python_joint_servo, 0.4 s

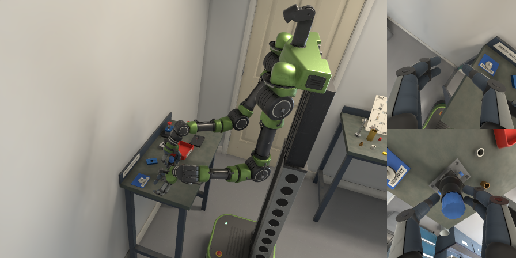R joints -34 21 72 11 -59 160, 546 112 972, -4 -6 -100, -63 -78 7, 44, tips 0 -31 145, 12 30 146, -12 30 147. L joints 32 -8 109 52 -72 69, 530 385 1043, 61 22 -77, 46 -88 11, 40, tips 0 29 145, 12 -28 147, -12 -28 147. Torso joints 809. Base. Camera 173 1297 2094, 18 -80 -57, -96 -27 9
right.servo_j([-0.594, 0.375, 1.262, 0.197, -1.033, 2.795])
right.gripper.move(0.044)
right.move_thumb(0.000, -0.031, 0.145)
right.move_index(0.012, 0.030, 0.146)
right.move_middle(-0.012, 0.030, 0.147)
left.servo_j([0.563, -0.132, 1.909, 0.901, -1.250, 1.206])
left.gripper.move(0.040)
left.move_thumb(0.000, 0.029, 0.145)
left.move_index(0.012, -0.028, 0.147)
left.move_middle(-0.012, -0.028, 0.147)
torso.move(0.809)
base.move(0.000, 0.000, 0.000)

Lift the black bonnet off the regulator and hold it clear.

right.servo_j([-0.595, 0.376, 1.262, 0.203, -1.038, 2.784])
right.gripper.move(0.025)
right.move_thumb(0.000, -0.027, 0.146)
right.move_index(0.012, 0.022, 0.146)
right.move_middle(-0.012, 0.021, 0.147)
left.servo_j([0.563, -0.133, 1.910, 0.901, -1.250, 1.206])
left.gripper.move(0.039)
left.move_index(0.012, -0.028, 0.146)
left.move_middle(-0.012, -0.028, 0.146)
